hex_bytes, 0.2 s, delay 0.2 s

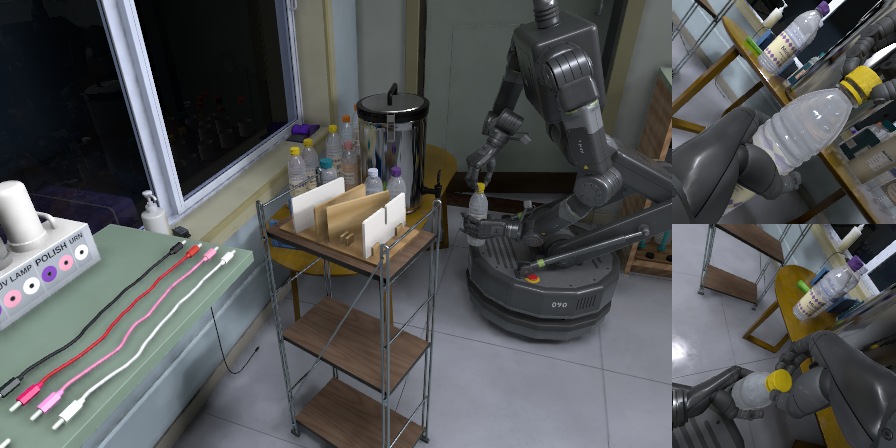R 443 730 1447, 0 100 -1, -91 -1 -40, 23, tips 15 27 124, 23 65 125, 6 66 125, -10 43 56, -22 42 51. L 424 860 1477, -50 2 87, 87 4 49, 28, tips 15 -19 124, 24 -72 128, 4 -52 116, -13 -56 119, -28 -88 109. Base. Camera 1278, -3 51 86, 100 6 0

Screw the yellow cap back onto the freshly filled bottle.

7FC7FE800800800800EA58008008008008008008008008008008008008008008008007F37FE87B80C7F4DB5800800800800800800800800800800800800800800800800800800
